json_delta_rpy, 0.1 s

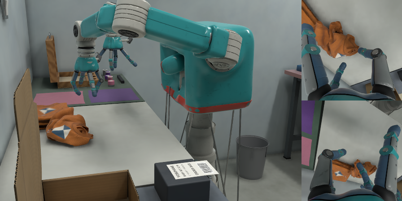R 336 -170 222, 1 1 -100, 34 94 1, 40, tips 0 -27 123, 94 0 111, 0 27 123, -92 0 112. L 463 45 177, 3 0 -100, -98 -19 -3, 45, tips 0 29 123, 96 0 109, 0 -29 124, -96 0 108. Base. Camera 522 1218 484, -23 -93 -28, -97 24 0

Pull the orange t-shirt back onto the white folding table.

{"right": {"position": {"x": -4.7, "y": -3.0, "z": -3.4}}, "left": {"position": {"x": 5.8, "y": -11.0, "z": -6.9}}}
